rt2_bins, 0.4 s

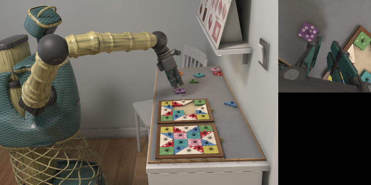R 786 -144 88, 31 15 -94, 43 -90 0, 25. Base. Camera 904 -1588 629, -19 91 -37, 98 17 -9

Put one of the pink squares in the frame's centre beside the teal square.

0 120 204 128 128 128 128 199 128 128 128
